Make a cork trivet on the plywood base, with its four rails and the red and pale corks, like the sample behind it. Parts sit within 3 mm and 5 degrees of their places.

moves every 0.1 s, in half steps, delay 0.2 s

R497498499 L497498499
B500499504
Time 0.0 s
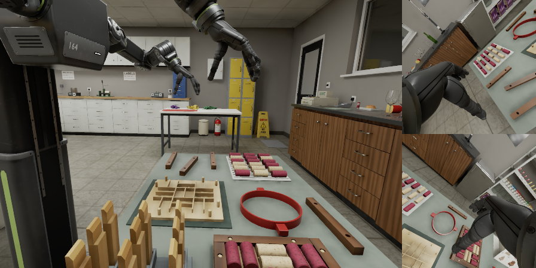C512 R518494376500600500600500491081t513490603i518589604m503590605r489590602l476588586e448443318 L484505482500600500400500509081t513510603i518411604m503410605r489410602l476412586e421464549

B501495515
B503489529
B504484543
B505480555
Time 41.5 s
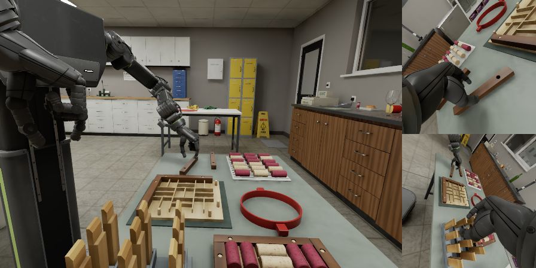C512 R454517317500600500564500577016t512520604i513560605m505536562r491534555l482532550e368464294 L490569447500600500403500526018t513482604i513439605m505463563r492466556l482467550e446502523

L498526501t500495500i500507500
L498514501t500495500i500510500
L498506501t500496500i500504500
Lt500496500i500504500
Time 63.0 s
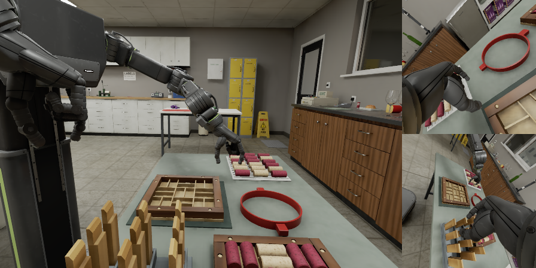C512 R454517317500600500564499577016t512520604i513560605m505536562r491534555l482532550e368464294 L527556412500600499400500503036t512494604i513427605m506464562r492466556l482467550e477494481

L560510613e489484561
L547524595
L533534571
L519534542
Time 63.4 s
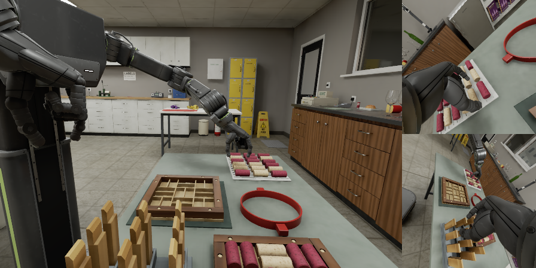C512 R454517317500600500564500577016t512520604i513560605m505536562r491534555l482532550e368464294 L536557428500600500400500503036t512494604i513427605m506464562r492466556l482467550e476491492

L508526518
hold
hold
hold
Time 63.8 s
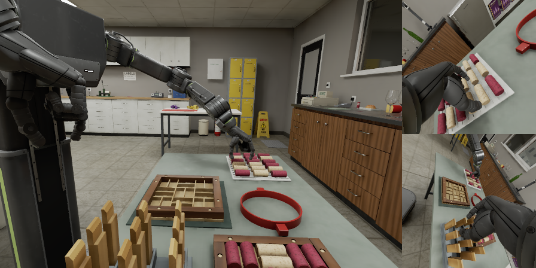C512 R454517317500600500564500577016t512520604i513560605m505536562r491534555l482532550e368464294 L539562433500600500400500503036t512494604i513427605m506464562r492466556l482467550e475492494

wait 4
L497500499
hold
hold
hold
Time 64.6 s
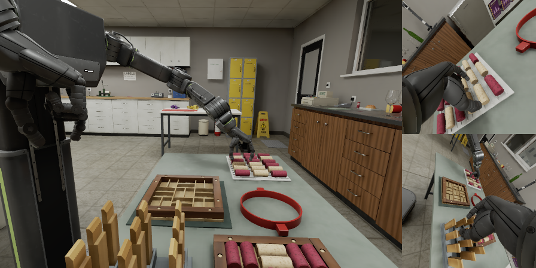C512 R454517317500600500564500577016t512520604i513560605m505536562r491534555l482532550e368464294 L539563433500600500400500503036t512494604i513427605m506464562r492466556l482467550e475493493

L497514502
L497530502
L497540502501500502500
L498540501t501496500i500504500
L498528501t501494500i500506500
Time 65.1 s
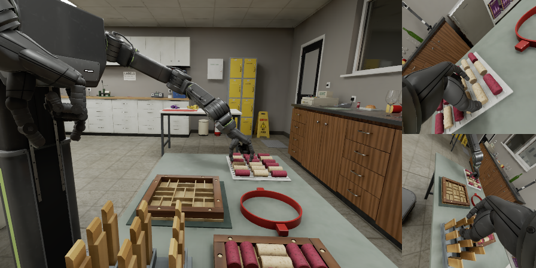C512 R454517317500600500564500577016t512520604i513560605m505536562r491534555l482532550e368464294 L538566433500600500400500503036t512494604i513427605m506464562r492466556l482467550e474494492

L498518501t500494500i500506500
Lt500498500i500502500
L499498503t500493500i500507500r500500499l500500499
L498478501t501487499i501513499m500500497r500500497l500500498
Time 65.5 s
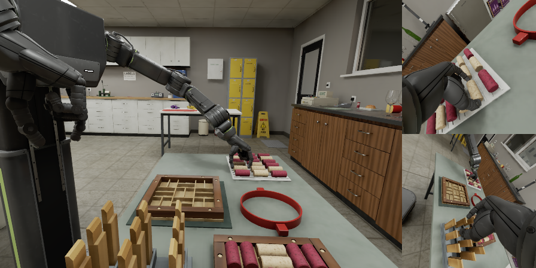C512 R454517317500600500564500577016t512520604i513560605m505536562r491534555l482532550e368464294 L538570433499600500400499503030t513491604i513431605m506464562r492466556l482467550e474496490

L496454498t501484498i501515498
L482430480m500500497r500500497l501500498e511470512
L464420456t501483498i502516498m500500497l501500498
L444434429r500500498
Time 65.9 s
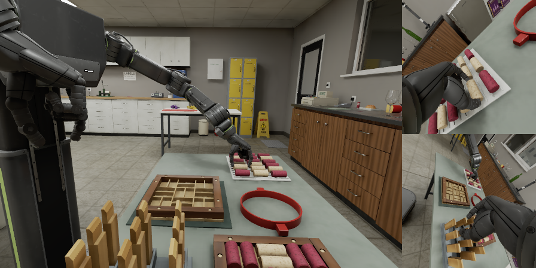C512 R455517317500600500564500577016t512520604i513560605m505536562r491534555l482532550e368464294 L538565432500600500400500503028t513489604i512433605m506464559r492466553l482467548e474494492

L429456407500500500500m500500497r500500498l500500498
L419478394
L416490389t501484498m500500497r500500498l500500498e510518428
L414496388e509516419
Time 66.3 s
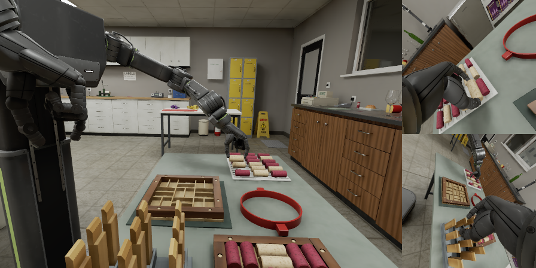C512 R454517317500600500564500577016t512520604i513560605m505536562r491534555l482532550e368464294 L529556421500600500400500503028t513489604i513433605m506464556r492467550l483467546e476493488

L414498388e513500410
L414498388m500499499r499499499l500499499e516484399
L414498388e518466389
L416498389e514456379
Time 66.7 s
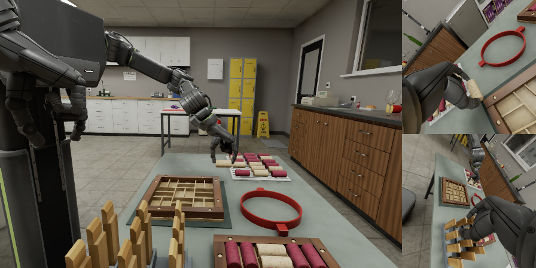C512 R454517317500600500564500577016t512520604i513560605m505536562r491534555l482532550e368464294 L515556402500600500400500503028t513489605i513433605m506464553r492467549l482467544e478494474

L415498390e506452373
L416502391m500499500r500499499l500499499e494452368
L418506395e482454366
L431516410e473468382
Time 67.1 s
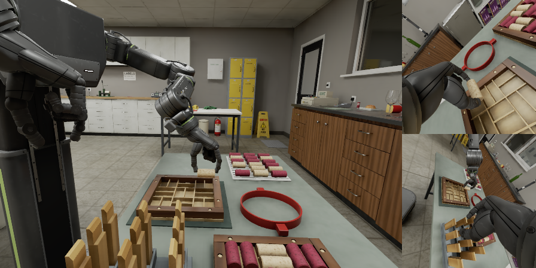C512 R454517317500600500564500577016t512520604i513560605m505536562r491534555l482532550e368464294 L502556383500600500400500503028t513489605i513433605m506463553r491466548l482466544e479487454

L445524432e469492412
L468526460e474508446
L483522482
L493514495
